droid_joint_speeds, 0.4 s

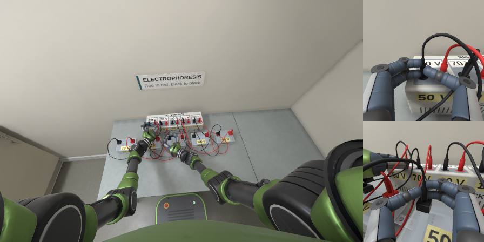R joints -23 8 39 130 -53 -59, 558 45 910, 94 34 2, 34 -94 7, 4, tips 0 -10 127, 12 10 130, -12 11 130. L joints 4 5 58 107 -46 -32, 652 173 944, 100 0 -9, -1 -99 -11, 2, tips 0 8 125, 12 -11 130, -12 -11 130. Torso joints 790. Base. Camera 94 -7 1783, 55 -5 -83, -9 -100 0

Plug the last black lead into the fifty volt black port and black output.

[0.00, -0.13, 0.30, -0.10, 0.11, 0.17, 1.00, 0.000, -0.007, 0.006, 0.000, 0.005, 0.001, 0.000, 0.005, 0.002, 0.00, -0.06, 0.15, -0.09, 0.03, 0.12, 1.00, 0.000, 0.006, 0.006, 0.000, -0.005, 0.002, 0.000, -0.004, 0.004, 0.000, 0.000, 0.000, 0.000]
